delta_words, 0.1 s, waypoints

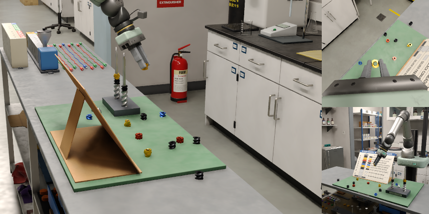R -50 429 1739, 49 85 -21, -39 0 -92, 22. Base. Camera 661, 0 32 95, 100 -1 0

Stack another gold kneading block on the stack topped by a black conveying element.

R left 36 up 26 away 75 cw 1 close 21
